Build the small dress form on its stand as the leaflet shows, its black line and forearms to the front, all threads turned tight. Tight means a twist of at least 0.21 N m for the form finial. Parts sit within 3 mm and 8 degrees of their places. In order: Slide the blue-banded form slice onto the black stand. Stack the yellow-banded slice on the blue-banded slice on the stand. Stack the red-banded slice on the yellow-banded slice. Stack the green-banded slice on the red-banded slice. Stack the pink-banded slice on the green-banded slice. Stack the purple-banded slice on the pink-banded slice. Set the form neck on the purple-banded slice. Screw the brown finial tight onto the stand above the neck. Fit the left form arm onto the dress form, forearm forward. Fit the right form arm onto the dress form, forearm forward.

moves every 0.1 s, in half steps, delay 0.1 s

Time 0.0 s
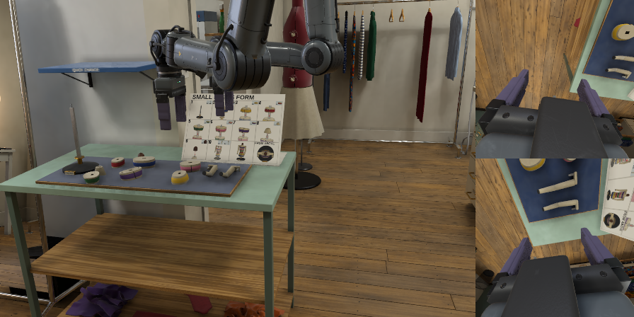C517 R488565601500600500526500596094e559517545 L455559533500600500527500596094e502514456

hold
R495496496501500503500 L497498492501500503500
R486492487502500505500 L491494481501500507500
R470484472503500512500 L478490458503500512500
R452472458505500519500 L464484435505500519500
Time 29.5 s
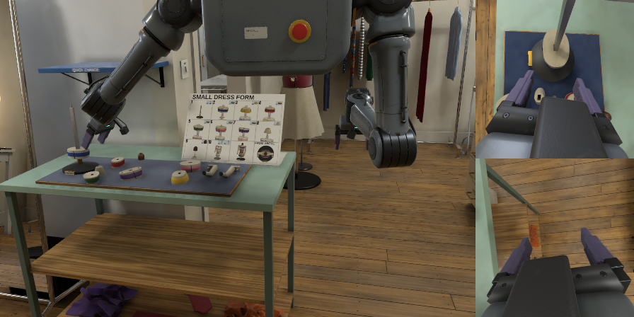C517 R599601604509587549598500482094e591567489 L362598636448579531549499587075e407545530

L601508453501544499500e502492407
L601510453500544497500e502484412
L603514451502544496500e500478419
L604514453502544496500e499472424
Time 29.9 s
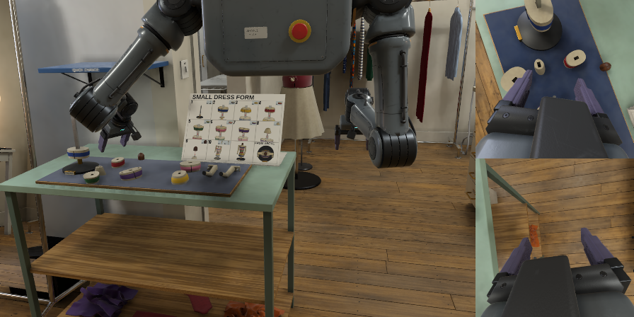C517 R599601604509587549598500482094e591567488 L385599625461580547575498566080e406541510

L604516453500544497500e502470429
L604516450501544499500e503468436
L604518450501544499500
L604520450502544496500
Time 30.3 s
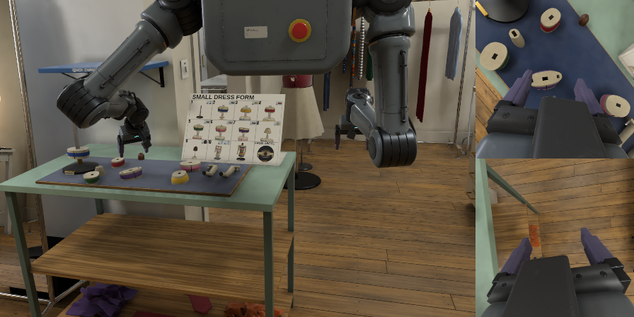C517 R599601605509587549598500482094e591567488 L405602615477580556591496542080e407536499

L604522450502544496500
L602522450500544497500
L596520450500540497500e501478475
L586520457500536497500
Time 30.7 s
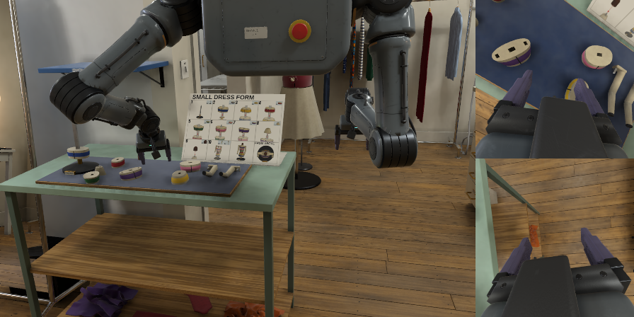C517 R599601604509587549598500482094e591567489 L428607603499580560599495509080e408531489

L562516469500528497500
L539508480501516499500
L517504492500508500500
L506502497
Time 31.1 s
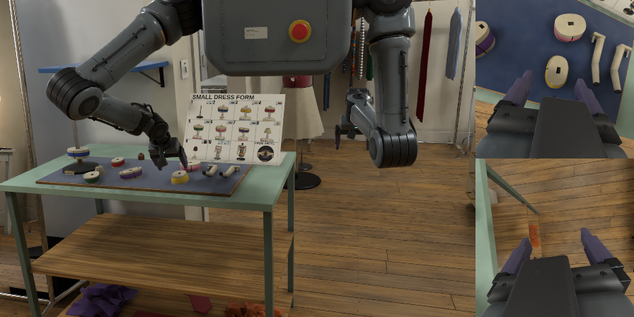C517 R599601605509587549598500482094e591567489 L442610596512579560599493488080e409529486

hold
hold
L501506504
L503514511
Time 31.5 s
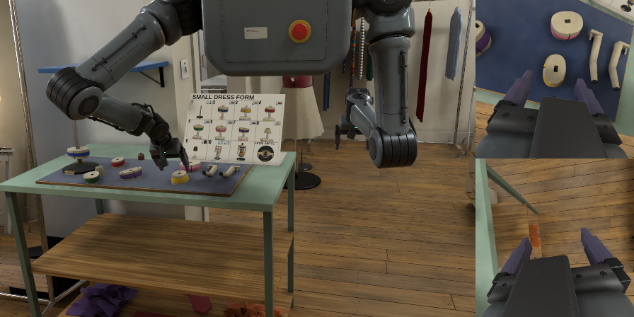C517 R599601604509587549598500482094e591567489 L443610595513580559599493487080e408529486

L505526520
L505534526
L508538528
L506538527500500500460
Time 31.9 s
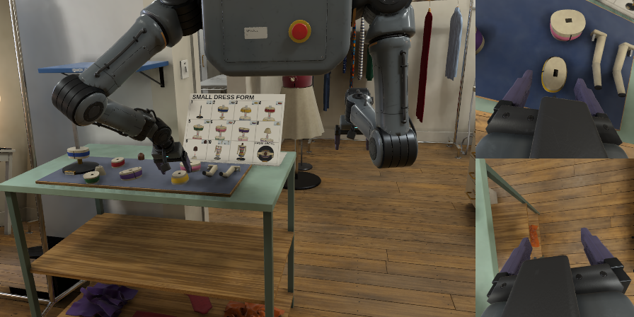C517 R599601604509587549598500482094e591567488 L444617600513580559599493487080e410536491

L504528521500498500460
L501516513500500500460
L501508504
L500502500500500500460
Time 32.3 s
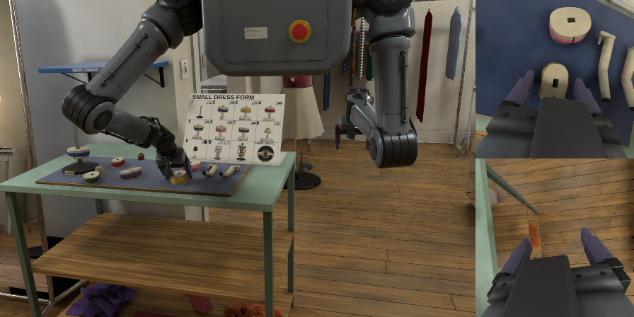C517 R599601604510587549598500482094e591567489 L445622604513580559599493487068e412540494

L500500500500498500460
L500500500500500500490
L500500500500500500490
L499500501500500500490
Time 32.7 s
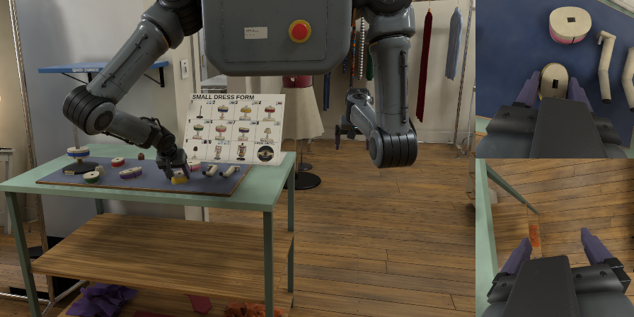C517 R599601604509587549598500482094e591567488 L445622604513580559599493487054e412540494

L500500500
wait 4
L494476506500498500500
L487446515504494499500
L470410532511486500500
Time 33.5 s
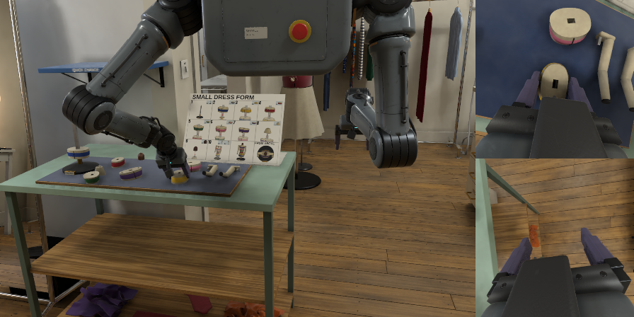C517 R599601604509587549598500482094e591567489 L444618605513579560599493488054e411538494

L452384548517478500500
L438384562520470500500e489488503
L428398569520466500500
L422408566518466502500
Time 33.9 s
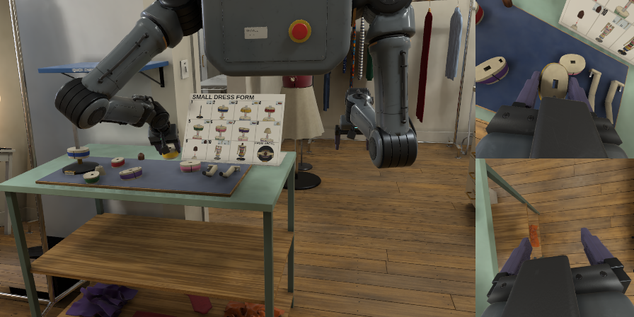C517 R599601604509587549598500482094e591567488 L435598615503572569600493503054e409535493

L421414562517466503500
L418420556515466505500
L414424552513464505500
L414430546507466504500e486510552
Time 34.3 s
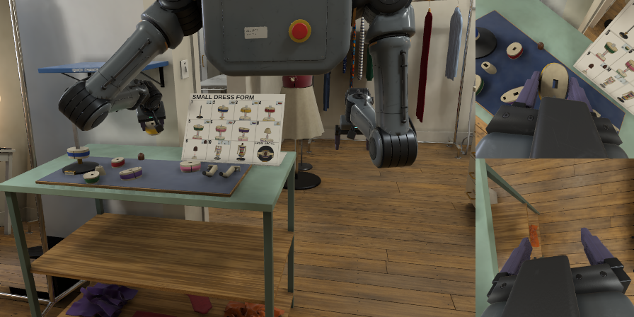C517 R599601604509587549598500482094e591567488 L417578629482563576596493528054e408539499

L414434543506466503500e483508558
L411440538504466502500
L412446532501466501500
L410452528497466500500
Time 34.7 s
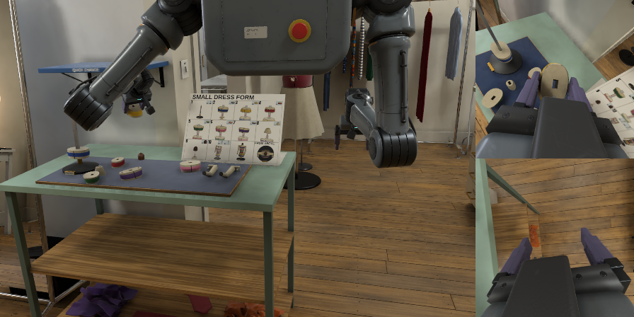C517 R599601604509587549598500482094e591567488 L395562640459558570583492555054e407543515

L410456525496466498500
L410462519496466496500
L409466515494468494500
L408472511492468491500
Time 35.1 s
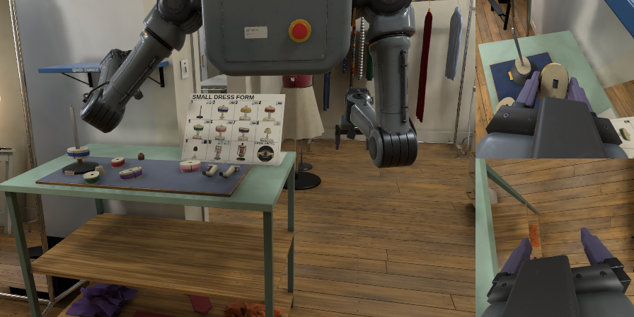C517 R599601605510587549598500482094e591567488 L378554645445561558569493572054e410547530

L406478506492468489500
L407482504492468486500
L405486499490468484500
L411490497490470484500
